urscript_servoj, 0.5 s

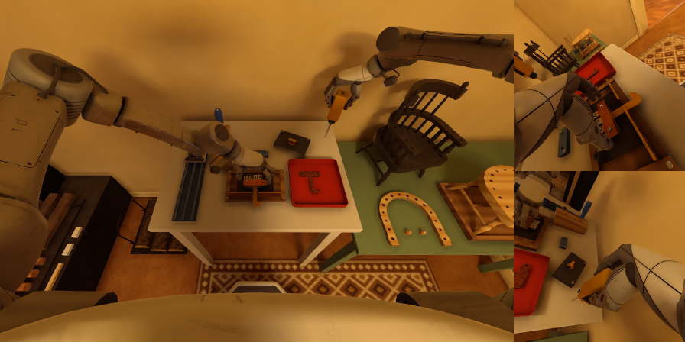R joints 81 63 -87 81 123 -45 -44, 739 -291 223, 4 -2 -100, 43 90 0, 36, tips 14 23 134, 24 75 135, 7 75 135, -11 75 131. L joints 81 40 -119 94 -26 12 96, 526 8 58, 0 -4 -100, 0 100 -4, 90, tips 10 3 134, 26 -103 135, 7 -103 135, -11 -47 60. Torso joints 845. Base. Head 0 55. Camera 131 -2 681, 57 0 -82, 0 -100 0
servoj([1.4181, 1.0954, -1.5226, 1.4127, 2.1395, -0.7783, -0.7760]) # right
rq_move(167) # right
set_thumb([0.014, 0.023, 0.134]) # right
set_index([0.024, 0.075, 0.135]) # right
set_middle([0.007, 0.075, 0.135]) # right
set_ring([-0.011, 0.075, 0.131]) # right
servoj([1.4171, 0.6993, -2.0805, 1.6355, -0.4513, 0.2019, 1.6777]) # left
rq_move(35) # left
set_thumb([0.010, 0.003, 0.134]) # left
set_index([0.026, -0.103, 0.135]) # left
set_middle([0.007, -0.103, 0.135]) # left
set_ring([-0.011, -0.047, 0.060]) # left
set_torso([0.845])
set_base([0.000, 0.000, 0.0000])
set_head([0.0004, 0.9588])

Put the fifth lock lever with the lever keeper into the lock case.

servoj([1.4191, 1.0968, -1.5226, 1.4142, 2.1391, -0.7785, -0.7754]) # right
rq_move(204) # right
set_thumb([0.020, 0.062, 0.120]) # right
set_index([0.022, 0.052, 0.128]) # right
set_middle([0.006, 0.063, 0.131]) # right
set_ring([-0.011, 0.069, 0.130]) # right
servoj([1.3454, 0.9228, -2.0316, 1.6565, -0.4678, 0.3455, 1.5305]) # left
rq_move(20) # left
set_thumb([0.009, 0.005, 0.134]) # left
set_index([0.025, -0.107, 0.135]) # left
set_middle([0.007, -0.107, 0.135]) # left
set_ring([-0.011, -0.043, 0.070]) # left
set_base([0.000, 0.000, -0.0002])
